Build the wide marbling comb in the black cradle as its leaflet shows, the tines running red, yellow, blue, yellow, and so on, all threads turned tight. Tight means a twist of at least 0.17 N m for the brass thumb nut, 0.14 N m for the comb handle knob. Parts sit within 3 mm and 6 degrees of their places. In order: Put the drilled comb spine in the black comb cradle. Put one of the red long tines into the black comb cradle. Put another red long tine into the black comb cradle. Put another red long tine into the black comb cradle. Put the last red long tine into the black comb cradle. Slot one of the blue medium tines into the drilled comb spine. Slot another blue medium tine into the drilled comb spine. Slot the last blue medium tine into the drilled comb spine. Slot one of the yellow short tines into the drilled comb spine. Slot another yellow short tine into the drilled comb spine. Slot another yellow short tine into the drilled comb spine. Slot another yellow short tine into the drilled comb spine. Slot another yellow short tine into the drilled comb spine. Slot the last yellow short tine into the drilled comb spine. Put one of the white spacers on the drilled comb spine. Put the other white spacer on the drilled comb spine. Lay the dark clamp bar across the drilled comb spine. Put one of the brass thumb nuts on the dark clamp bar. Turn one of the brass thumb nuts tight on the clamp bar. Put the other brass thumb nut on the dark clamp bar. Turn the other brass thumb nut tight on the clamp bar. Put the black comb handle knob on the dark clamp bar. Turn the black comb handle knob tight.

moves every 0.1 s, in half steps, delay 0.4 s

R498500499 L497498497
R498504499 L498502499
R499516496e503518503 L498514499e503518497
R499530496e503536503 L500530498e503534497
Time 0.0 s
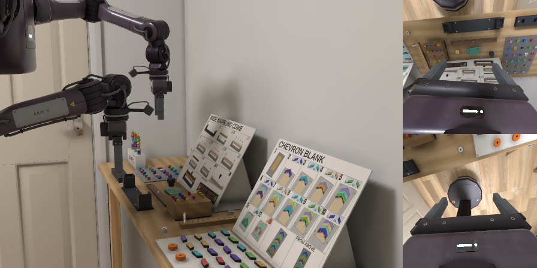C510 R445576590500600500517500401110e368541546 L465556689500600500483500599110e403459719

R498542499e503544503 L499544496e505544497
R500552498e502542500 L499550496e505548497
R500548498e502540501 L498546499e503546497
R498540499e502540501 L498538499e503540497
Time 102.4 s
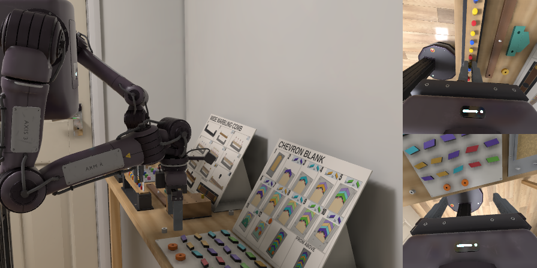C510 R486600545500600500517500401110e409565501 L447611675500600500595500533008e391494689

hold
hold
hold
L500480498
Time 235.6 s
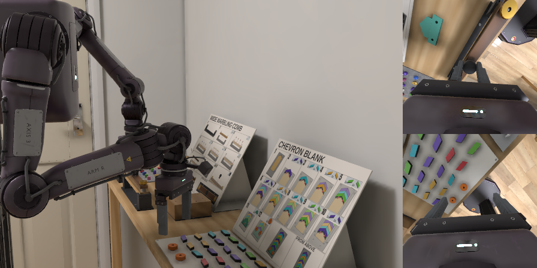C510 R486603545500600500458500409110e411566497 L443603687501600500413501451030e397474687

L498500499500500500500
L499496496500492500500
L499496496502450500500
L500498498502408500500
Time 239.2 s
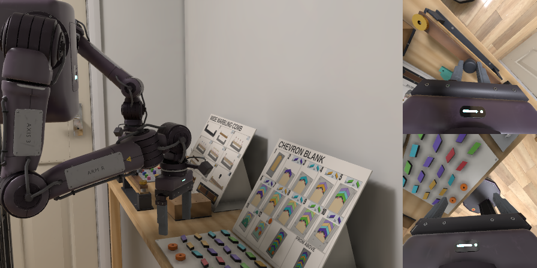C510 R486603545500600500458500409110e411566497 L443603687500600500417500556030e388482688

L498500499500612500500
L498498499500614500500
L498498499500614500500
L498500499500614500500
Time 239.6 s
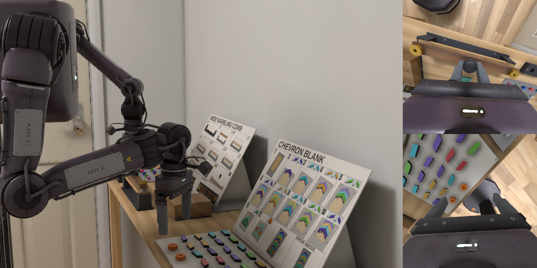C510 R486603545500600500458500409110e411566497 L443603687500600500481500598030e389482688

L497500497500612500500
L497500497500612500500
L497500497500614500500
L497500497502614500500
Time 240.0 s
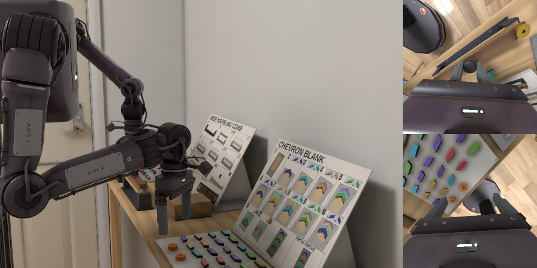C510 R486603545500600500458500409110e411566497 L443603687500600500563500578030e389481688

L497500497502612500500
L498500499500612502500
L498500499500614502500
L497500497500614500500
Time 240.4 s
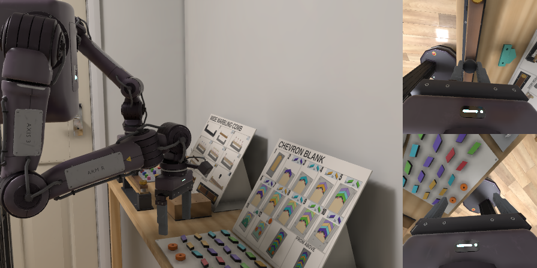C510 R486603545500600500458500409110e411566497 L443603687500600500599500512030e390480688

L497500497500612500500
L498500499500612500500
L498500499502614500500
L498498499502614500500
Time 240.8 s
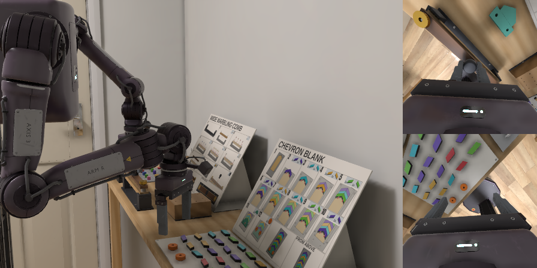C510 R486603545500600500458500409110e411566497 L443603687500600500565500424030e391479688

L498500499500612500500
L498500499500612500500
L498500499502614500500
L498500499502606500510
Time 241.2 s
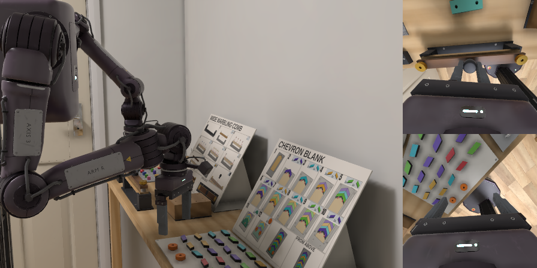C510 R486603545500600500458500409110e411566497 L443603687500600500484500401030e393477687

L498500499500564500509
L498500499500522500500
hold
hold
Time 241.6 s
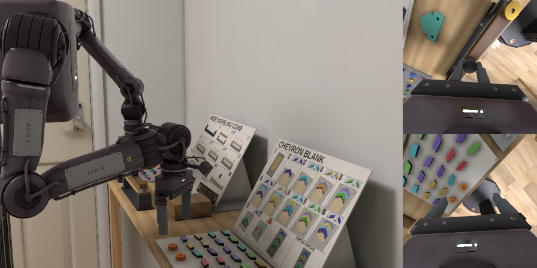C510 R486603545500600500458500409110e411566497 L443603687500600500421500439030e396475687

hold
hold
hold
L499496496
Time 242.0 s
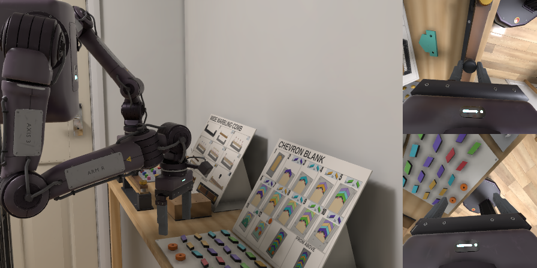C510 R486603545500600500458500409110e411566497 L442604687500600500410500456039e396475687

L499496496500492500500
L500498498500450500500
L498498499500408500500
L498498499500390500500
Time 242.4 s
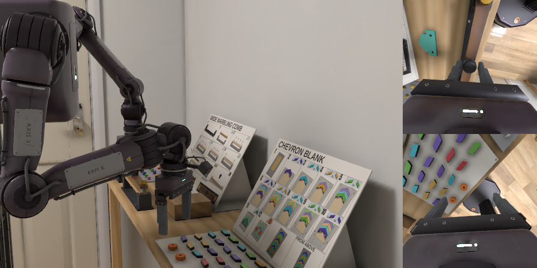C510 R486603545500600500458500409110e411566497 L442604687500600500411500455039e396474687

L498498499500388500500
L497498497500388500500
L500498498500388500500
L498498499500388500500
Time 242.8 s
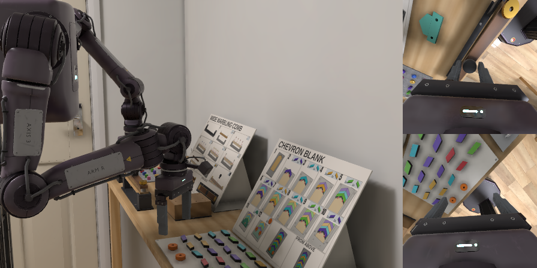C510 R486603545500600500458500409110e411566497 L443604687500600500460500408039e394476687

L498498499500386500500
L499498496500386500500
L498498499500386500500
L498498499500388500500
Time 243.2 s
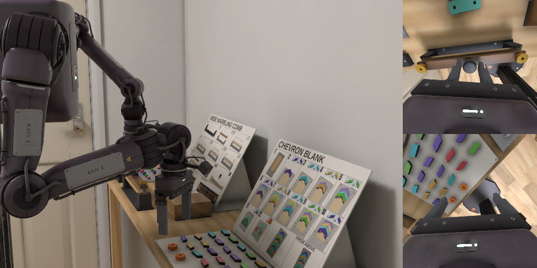C510 R486603545500600500458500409110e411566497 L443604687500600500544500410039e392478688

L498498499500388502500
L500498498500388500500
L499498496500388500500
L497498497500386500500
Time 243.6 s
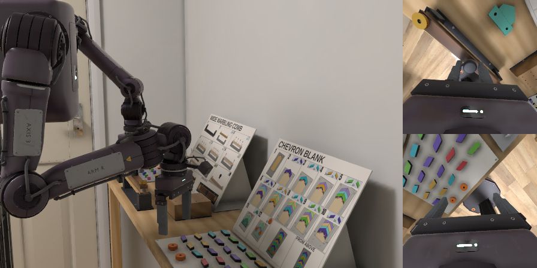C510 R486603545500600500458500409110e411566497 L442604687500600500594499466039e390480688

L498498499500386500500
L500498498500388500500
L500500498500388500500
L498498499500386500500
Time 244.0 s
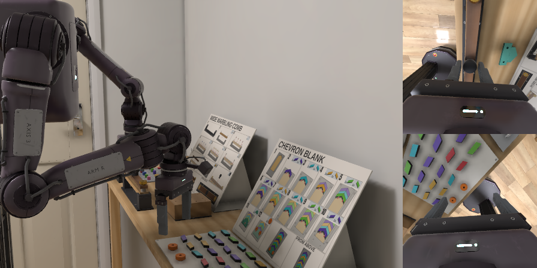C510 R486603545500600500458500409110e411566497 L442604687500600500580500560039e389481688

L498498499500386500500
L498498499500388500500
L500498498500388500500
L497498497500386500500
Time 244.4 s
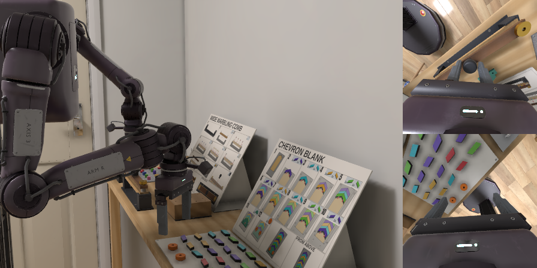C510 R486603545500600500458500409110e411566497 L443604687500600500505500600039e389482688

L498498499500396500461
L498498499500436500500
hold
hold
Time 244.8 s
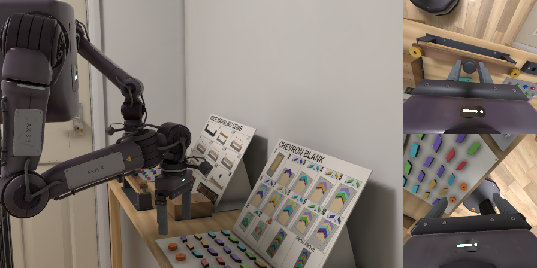C510 R486603545500600500458500409110e411566497 L443604687500600500435500576039e388483688

L499498496500500500500
L498498499
L498498499500508500500
L498498499500548500500
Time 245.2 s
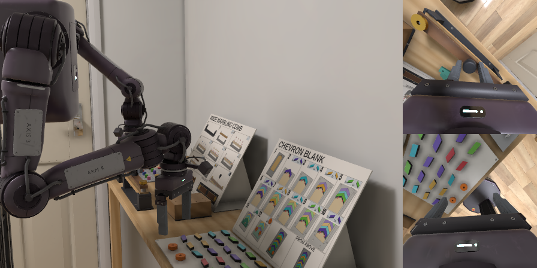C510 R486603545500600500458500409110e411566497 L443604687500600500416500555031e388483688

L498498499500592500500
L498498499500610500500
L498498499500612500500
L498498499500612500500
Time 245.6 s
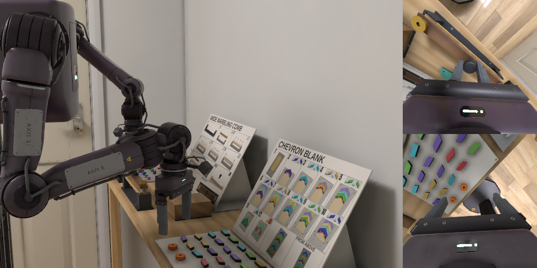C510 R486603545500600500458500409110e411566497 L443604687500600500426500567030e388483688

L498498499500612500500
L498498499500614500500
L498498499500614500500
L497498497500612500500
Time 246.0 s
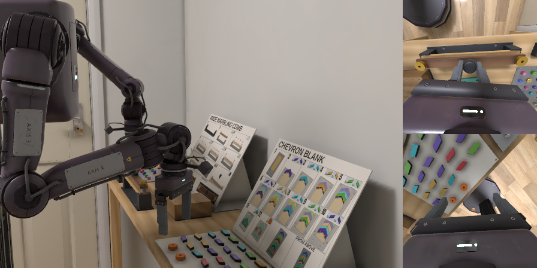C510 R486603545500600500458500409110e411566497 L443604687500600500513500599030e389482688

L497498497500612500500
L497498497500614500500
L497498497500614500500
L497498497500612500500
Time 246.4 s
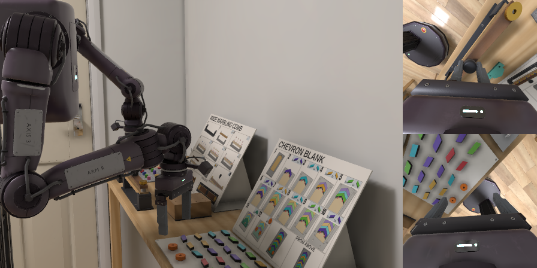C510 R486603545500600500458500409110e411566497 L443604687500600500578500562030e389481688

L497498497500612500500
L497498497500614500500
L497498497500614500500
L498498499500614500500
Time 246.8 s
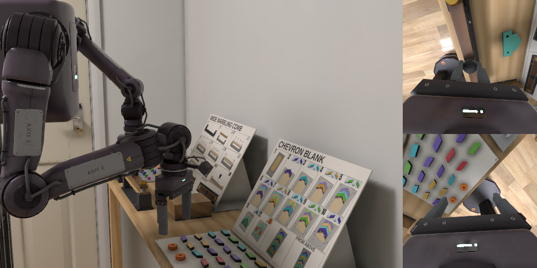C510 R486603545500600500458500409110e411566497 L443604687500600500595500470030e390480688

L498498499500614500500
L498498499502612500500
L498498499502612500500
L498498499500614500500
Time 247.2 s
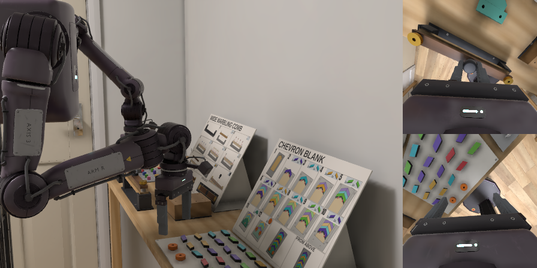C510 R486603545500600500458500409110e411566497 L443604687500600500547500412030e391479688

L498498499500614502500e516492500
L498498499500612500500
L498498499500604500510
L498498499502566500508
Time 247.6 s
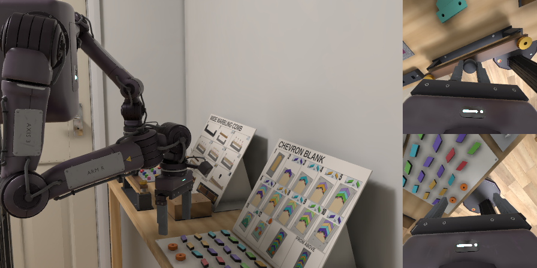C510 R486603545500600500458500409110e411566497 L443604687500600500453500412030e393477688

hold
hold
L498498499500500500500
hold
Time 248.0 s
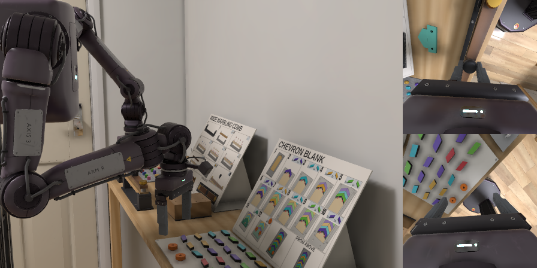C510 R486603545500600500458500409110e411566497 L443604687500600500411500455030e396475687

L499498496500492500500
L499496496500452500500
L500496498500408500500
L498498499500390500500
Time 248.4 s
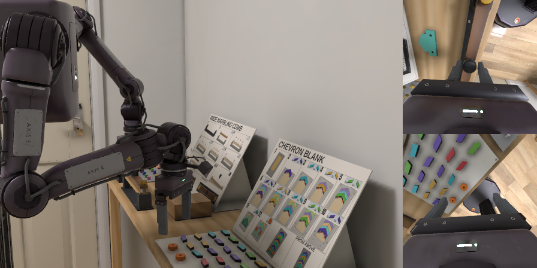C510 R486603545500600500458500409110e411566497 L442604687500600500411500454038e396474687

L498500499500388500500
L497498497500388500500
L497498497500388500500
L500498498500386500500
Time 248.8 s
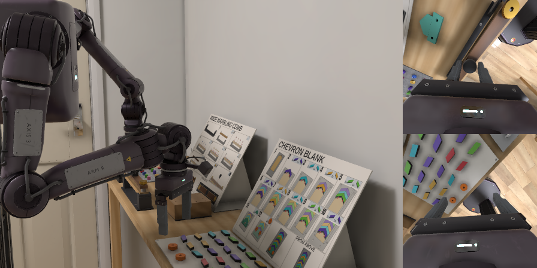C510 R486603545500600500458500409110e411566497 L443604687500600500460500408038e394476687

L500498498500386500500
L498498499500388500500
L498498499500388500500
L498498499500386500500
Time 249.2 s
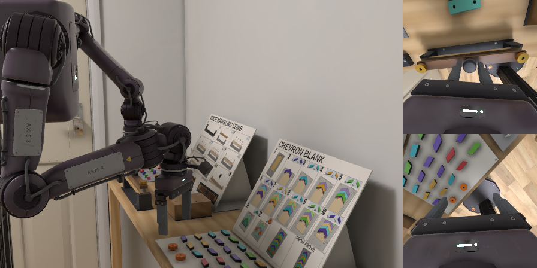C510 R486603545500600500458500409110e411566497 L443604687500600500535500406038e392479688

L498498499500386500500
L500498498500388500500
L497498497500388502500
L500498498500386500500
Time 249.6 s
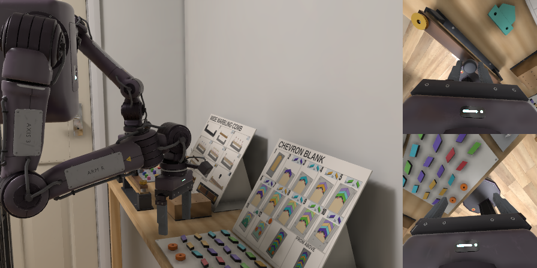C510 R486603545500600500458500409110e411566497 L442604687500600500594499466038e390480688

L500498498500386500500
L498498499500388500500
L498498499500388500500
L497498497500388500500
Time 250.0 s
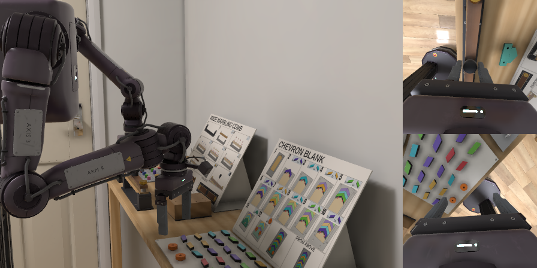C510 R486603545500600500458500409110e411566497 L443604687500600500580500560038e390481688

L500498498500386500500
L498498499500388500500
L498498499500388500500
L497498497500386500500
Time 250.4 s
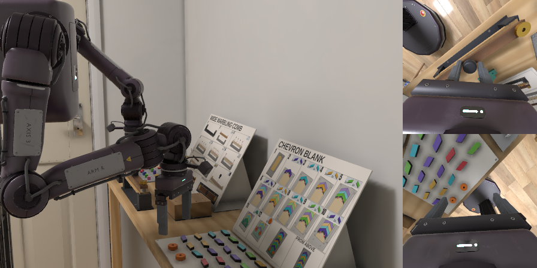C510 R486603545500600500458500409110e411566497 L443604687500600500506500600038e389482688

L499498496500394500462
L500498498500436500500
L498498499500478500500
hold
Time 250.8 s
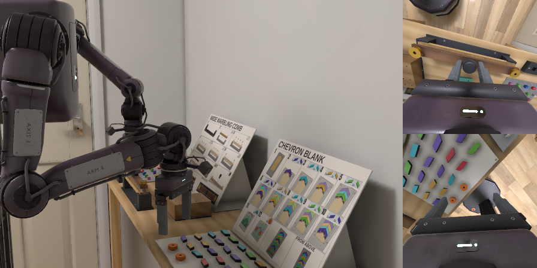C510 R486603545500600500458500409110e411566497 L442604687500600500435500576038e388483688

hold
hold
hold
hold
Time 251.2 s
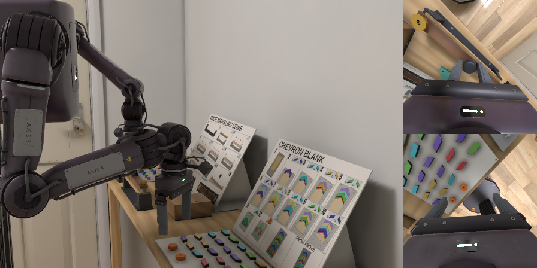C510 R486603545500600500458500409110e411566497 L443604687500600500416500554031e388483688

L498498499500550500500
L498498499500598500500
L498498499500612500500
L498498499500612500500
L498498499500612500500
L498498499500614500500
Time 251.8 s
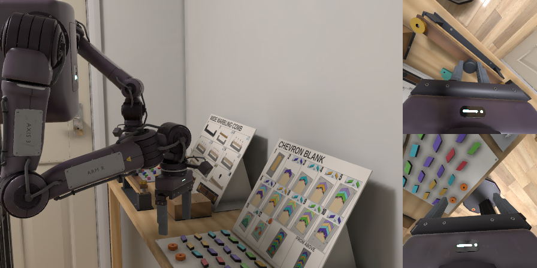C510 R486603545500600500458500409110e411566497 L443604687500600500441500581030e388483688

L498498499500614500500
L498498499500612500500
L497498497500612500500
L497498497500614500500
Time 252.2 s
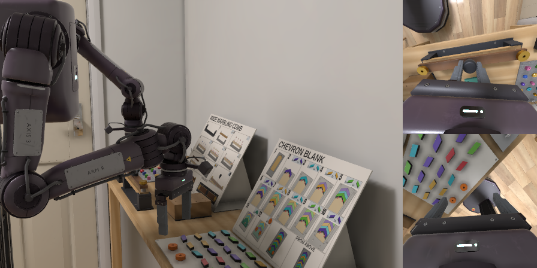C510 R486603545500600500458500409110e411566497 L443604687500600500524500597030e389482688

L497498497500614500500
L497498497500612500500
L497498497500612500500
L497498497500614500500
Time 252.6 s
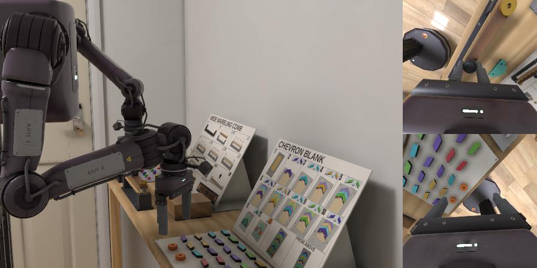C510 R486603545500600500458500409110e411566497 L443604687500600500585500553030e390481688

L497498497500614502500
L497498497500614502500
L497498497500612500500
L498498499500612500500
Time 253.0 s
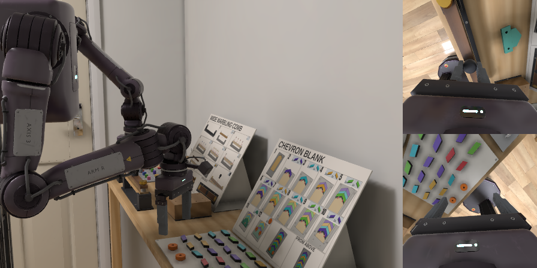C510 R486603545500600500458500409110e411566497 L443604687501600500595499470030e391480688

L498498499500614500500
L498498499502614500500
L498498499502612500500
L498498499500612502500
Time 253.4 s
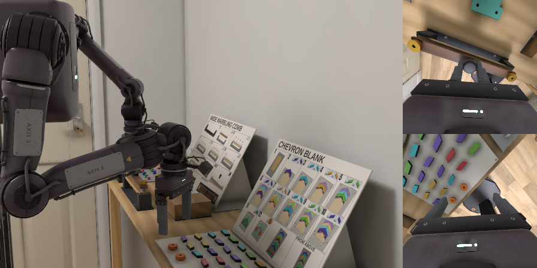C510 R486603545500600500458500409110e411566497 L443604687500600500527500404030e392479688

L498498499500614502500
L498498499502606500510
L498498499502564500508
L498498499500522500500
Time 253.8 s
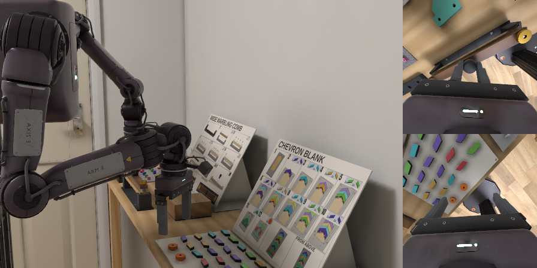C510 R486603545500600500458500409110e411566497 L443604687500600500453500411030e394477688

hold
L498498499500492500500
L499498496502450500500
L499498496502408500500
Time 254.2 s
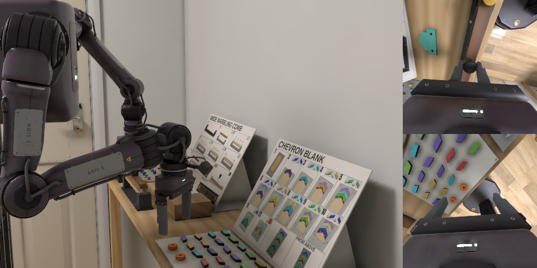C510 R486603545500600500458500409110e411566497 L443604687500600500411500455040e395476687

L498498499500390500500
L498498499500388500500
L500498498500388500500
L498498499500386500500
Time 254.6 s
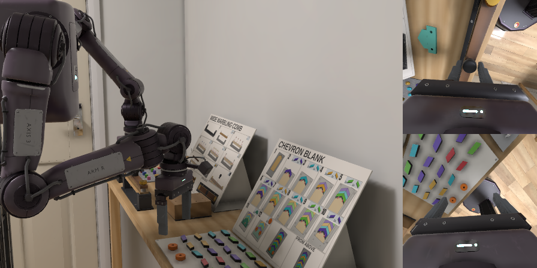C510 R486603545500600500458500409110e411566497 L442604687500600500425500433038e394477688

L498498499500386500500
L499498496500388500500
L499498496502388500500
L498498499502386500500
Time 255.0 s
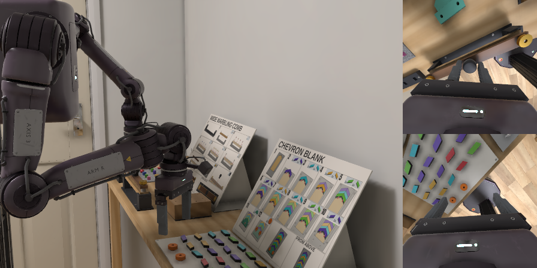C510 R486603545500600500458500409110e411566497 L443604687500600500514500401038e392479688

L498498499500386498500
L498498499500388500500
L500498498500388500500
L500498498500386500500
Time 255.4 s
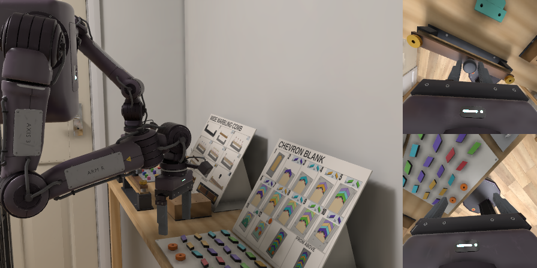C510 R486603545500600500458500409110e411566497 L443604687500600500578500438038e391480688

L498498499500386500500
L498498499500388500500
L499498496500388500500
L497498497500388500500
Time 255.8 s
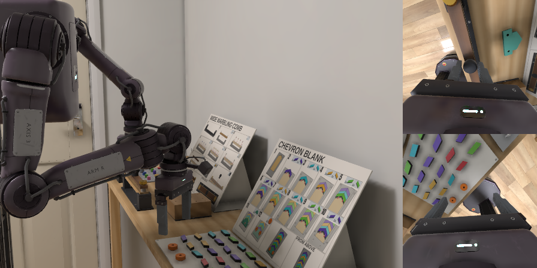C510 R486603545500600500458500409110e411566497 L443604687500600500598500520038e390481688

L498498499500388500500
L500496498500386500500
L498498499500386500500
L500498498500388500500
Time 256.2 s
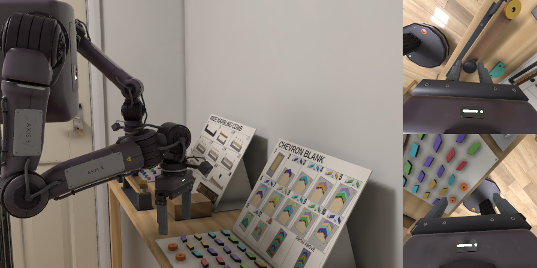C510 R486603545500600500458500409110e411566497 L442604687500600500538500593038e389482688

L498498499500388500500
L498498499500394500462
L499498496500436500500
L499498496500478500500
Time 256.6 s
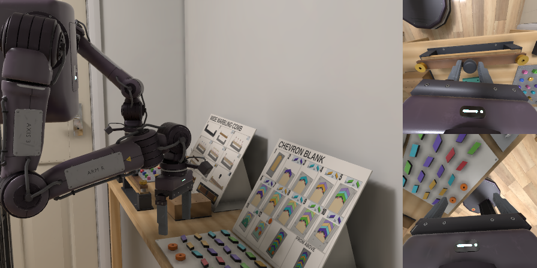C510 R486603545500600500458500409110e411566497 L443604687500600500463500593038e388483688

hold
hold
hold
L498498499500510498500
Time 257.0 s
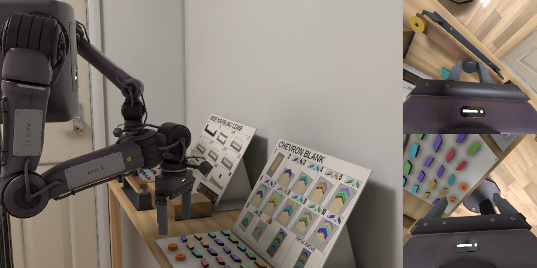C510 R486603545500600500458500409110e411566497 L443604687500600500416500554038e388483688

L498498499500550498500
L498498499502592500500
L498500499502608500500
L500498498500612500500
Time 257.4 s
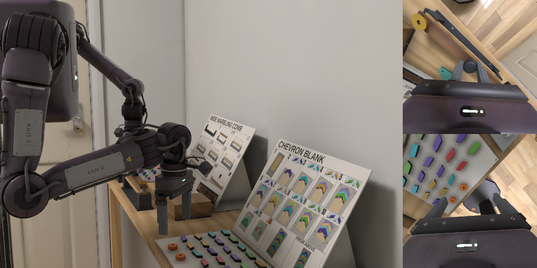C510 R486603545500600500458500409110e411566497 L443604687500600500416500555030e388483688

L500500498500614500500
L498500499500614500500
L498498499500612500500
L498498499500612500500
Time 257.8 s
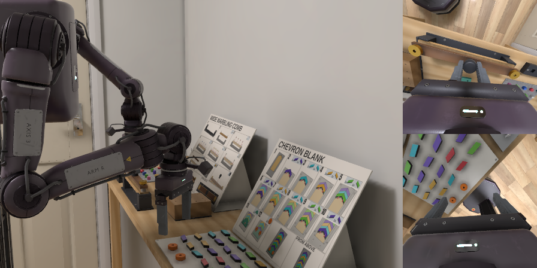C510 R486603545500600500458500409110e411566497 L443604687500600500481500598030e389482688

L497498497500614500500
L497498497500614500500
L497498497500612500500
L497498497500612500500
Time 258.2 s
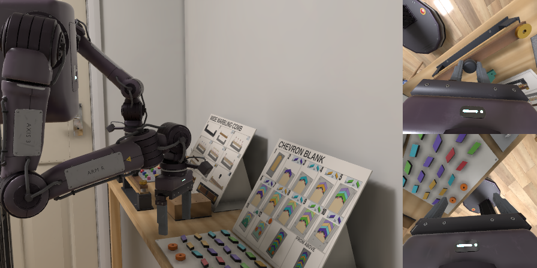C510 R486603545500600500458500409110e411566497 L443604687500600500563500578030e389482688

L497498497500614500500
L497498497500614500500
L497498497500612500500
L497498497502612500500
